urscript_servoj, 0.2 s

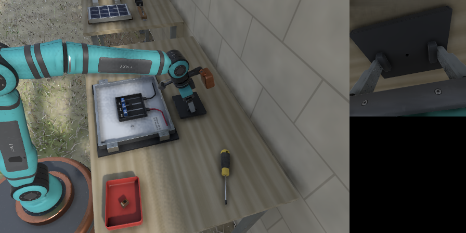R joints 14 9 98 -2 55 6, 787 -194 20, 29 -10 -95, 34 94 0, 95. Camera 293 -721 734, 41 52 -75, 80 -60 3
servoj([0.2530, 0.1636, 1.7036, -0.0333, 0.9575, 0.1092])
rq_move(35)

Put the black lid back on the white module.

servoj([0.2530, 0.1612, 1.6968, -0.0332, 0.9671, 0.1089])
rq_move(58)
